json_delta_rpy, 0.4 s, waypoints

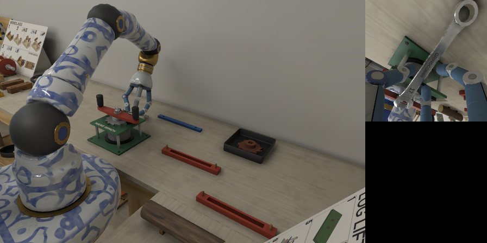R 458 239 73, -48 -18 -86, 36 -93 -1, 39, tips 0 -28 146, 24 14 146, -24 14 147. Base. Camera -86 -556 517, 63 63 -46, 71 -70 3

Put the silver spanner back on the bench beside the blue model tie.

{"arm": {"position": {"x": 0.3, "y": 0.2, "z": 0.3}, "rotation": {"roll": 0.0, "pitch": -0.1, "yaw": -0.1}, "grip": 0.21, "thumb": {"thumb_x": 0.0, "thumb_y": 5.0, "thumb_z": 0.0}, "index": {"index_x": -4.0, "index_y": -2.0, "index_z": 0.0}, "middle": {"middle_x": 4.0, "middle_y": -2.0, "middle_z": 0.0}}, "base": {"forward": 0.1, "left": 0.0, "turn_left": 0.0}}
